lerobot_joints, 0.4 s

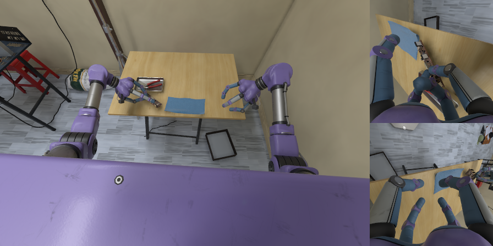R joints 22 14 84 98 -131 11, 595 -208 134, -1 59 -81, 71 58 41, 60, tips 0 -39 179, 40 0 179, 0 40 179, -40 0 179. L joints 28 21 60 94 -109 -8, 652 304 67, 12 -63 -76, -82 38 -44, 0, tips 0 3 174, 110 0 179, -1 -15 181, 26 0 113. Camera 86 4 791, 48 3 -88, 7 -100 0
{"right_j1.pos": 21.8, "right_j2.pos": 13.7, "right_j3.pos": 84.0, "right_j4.pos": 98.1, "right_j5.pos": -131.1, "right_j6.pos": 11.0, "right_grip.pos": 31, "right_thumb_x.pos": 0.0, "right_thumb_y.pos": -39.5, "right_thumb_z.pos": 178.6, "right_index_x.pos": 39.8, "right_index_y.pos": 0.1, "right_index_z.pos": 178.8, "right_middle_x.pos": 0.2, "right_middle_y.pos": 39.9, "right_middle_z.pos": 179.3, "right_ring_x.pos": -39.8, "right_ring_y.pos": 0.3, "right_ring_z.pos": 178.9, "left_j1.pos": 27.9, "left_j2.pos": 21.1, "left_j3.pos": 60.1, "left_j4.pos": 93.8, "left_j5.pos": -109.2, "left_j6.pos": -7.8, "left_grip.pos": 0, "left_thumb_x.pos": 0.0, "left_thumb_y.pos": 2.9, "left_thumb_z.pos": 174.1, "left_index_x.pos": 109.7, "left_index_y.pos": 0.0, "left_index_z.pos": 179.0, "left_middle_x.pos": -0.9, "left_middle_y.pos": -15.5, "left_middle_z.pos": 180.9, "left_ring_x.pos": 26.3, "left_ring_y.pos": -0.1, "left_ring_z.pos": 112.8}

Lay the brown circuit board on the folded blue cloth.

{"right_j1.pos": 21.8, "right_j2.pos": 13.7, "right_j3.pos": 83.9, "right_j4.pos": 98.1, "right_j5.pos": -131.1, "right_j6.pos": 11.0, "right_grip.pos": 31, "right_thumb_x.pos": 0.0, "right_thumb_y.pos": -39.5, "right_thumb_z.pos": 178.7, "right_index_x.pos": 39.4, "right_index_y.pos": -0.2, "right_index_z.pos": 179.0, "right_middle_x.pos": 0.3, "right_middle_y.pos": 40.0, "right_middle_z.pos": 179.3, "right_ring_x.pos": -39.6, "right_ring_y.pos": 0.3, "right_ring_z.pos": 178.8, "left_j1.pos": 21.5, "left_j2.pos": 19.4, "left_j3.pos": 70.7, "left_j4.pos": 91.3, "left_j5.pos": -102.8, "left_j6.pos": -1.4, "left_grip.pos": 0, "left_thumb_x.pos": 0.0, "left_thumb_y.pos": -6.3, "left_thumb_z.pos": 167.8, "left_index_x.pos": 109.5, "left_index_y.pos": 0.0, "left_index_z.pos": 178.5, "left_middle_x.pos": -0.5, "left_middle_y.pos": -1.9, "left_middle_z.pos": 173.8, "left_ring_x.pos": 26.2, "left_ring_y.pos": 0.0, "left_ring_z.pos": 113.1}
